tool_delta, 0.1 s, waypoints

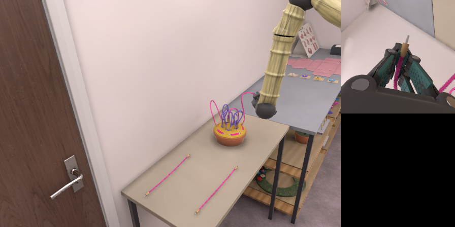R 422 620 1264, 16 19 97, -82 57 3, 3. Base. Camera 847, -4 48 88, 100 8 0

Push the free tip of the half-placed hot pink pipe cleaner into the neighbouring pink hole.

R498521476505509530497 B500500499
